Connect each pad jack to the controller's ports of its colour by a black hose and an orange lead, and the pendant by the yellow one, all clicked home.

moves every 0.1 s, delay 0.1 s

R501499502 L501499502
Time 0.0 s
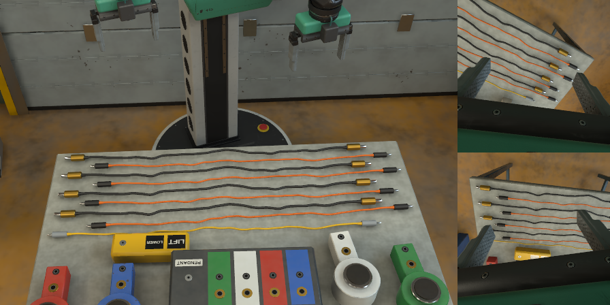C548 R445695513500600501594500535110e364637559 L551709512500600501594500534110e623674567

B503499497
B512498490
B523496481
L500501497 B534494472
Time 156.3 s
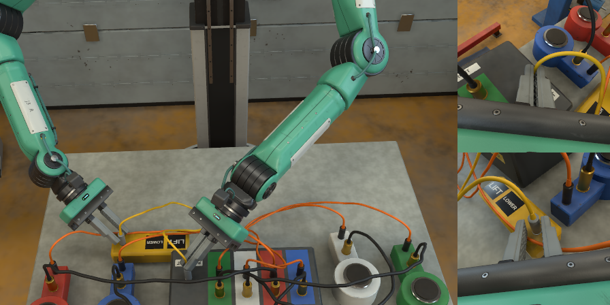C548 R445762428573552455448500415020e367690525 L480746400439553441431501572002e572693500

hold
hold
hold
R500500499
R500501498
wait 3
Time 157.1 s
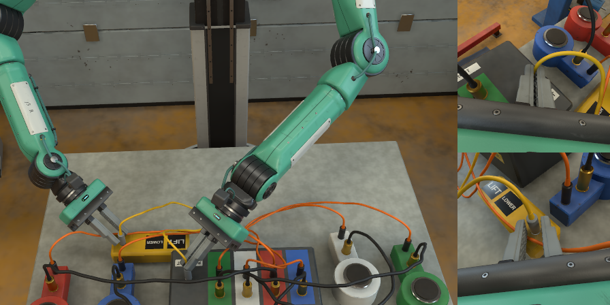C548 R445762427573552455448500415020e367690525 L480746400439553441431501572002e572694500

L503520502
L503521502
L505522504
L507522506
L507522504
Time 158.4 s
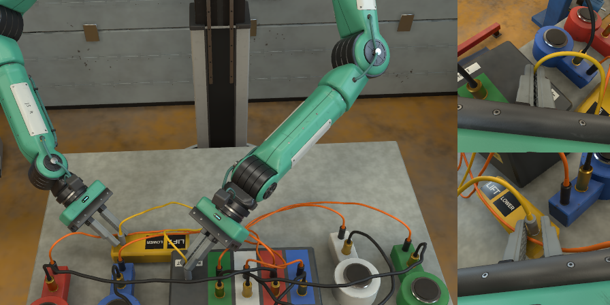C548 R445763427573552456448500415020e367690525 L480745400439553441431500572002e572694501

L500497503500500500500
hold
hold
R501499501500500500497 L501498502500500501515
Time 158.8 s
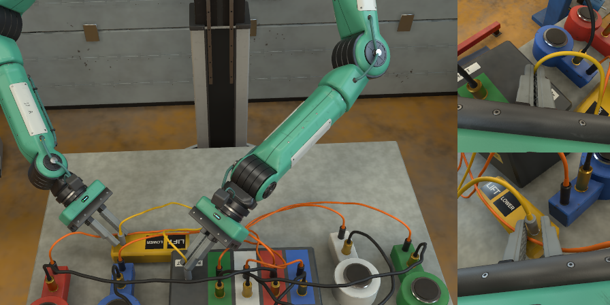C548 R445762427573552456448500415020e367690525 L480745400439553442431500572002e573694501

hold
hold
hold
hold
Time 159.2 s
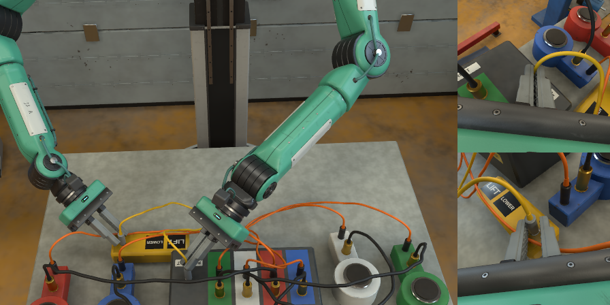C548 R445762427573552456448500415017e367690525 L480745400439553442431500572002e573694501

L501499502
R500497502 L502498502
R493487506 L506491507
R486474511 L512483513
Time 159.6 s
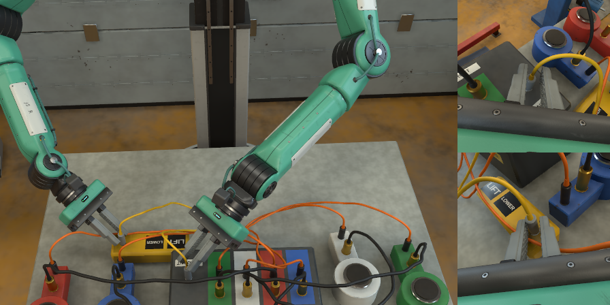C548 R445762427573552456448500415017e367689525 L480745400438553442431500572017e573694501

R482462514 L516474517
R484454515 L516468518e527498507
R486450515 L514466519
R489449515 L512465518
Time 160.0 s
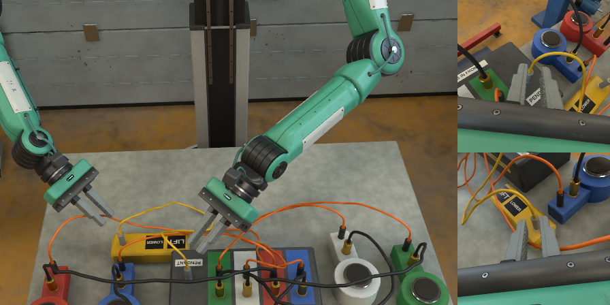C548 R437748432572553455447500415017e355678530 L486735406439553441431500572017e583696505

R491449516 L511466520
R492450519 L509468523
R492453524 L508471528
R492457527 L507475530
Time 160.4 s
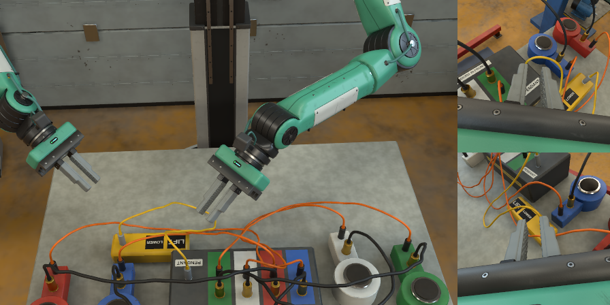C548 R432727439572553455447500415017e344661535 L490721414439553441431500572017e592695509

R494469524 L505482524
R497482517 L503490516
R500493508 L502496507
R501498502
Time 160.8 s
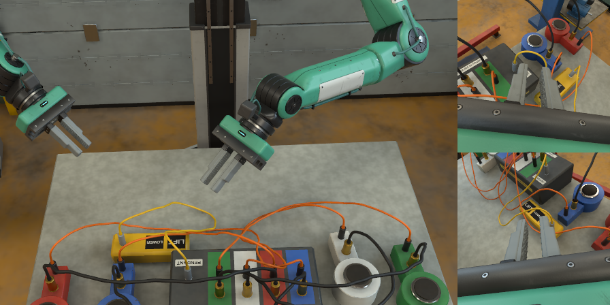C548 R429713448572553455447500415017e338648543 L492713424439553441431500572017e597697514

hold
hold
hold
hold
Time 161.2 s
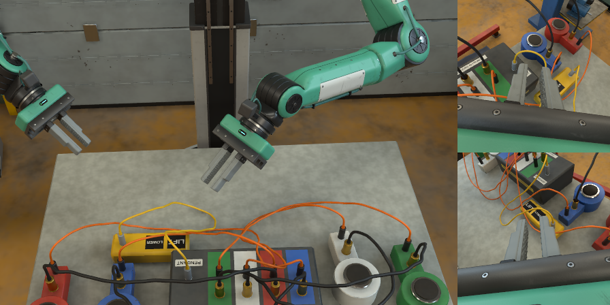C548 R429713448573553456448500415017e338648543 L492713424439553441431500572017e597697514

R501498502
R501498503
hold
hold
